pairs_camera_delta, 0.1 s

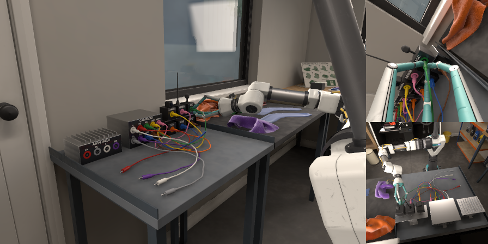R 61 -53 1208, -79 9 61, 20 97 11, 5, tips 0 -16 198, 4 4 199, -5 4 199. Base. Camera 357, 0 -97 -26

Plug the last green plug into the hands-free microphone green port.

position x=-1 y=+0 z=+1 rotation rx=+0.0 ry=+0.1 rz=+0.0 grip=+1 thumb thumb_x=+0 thumb_y=+12 thumb_z=-4 index index_x=-15 index_y=-10 index_z=-7 middle middle_x=+16 middle_y=-10 middle_z=-7 | base forward=+0 left=+0 turn_left=+0.0
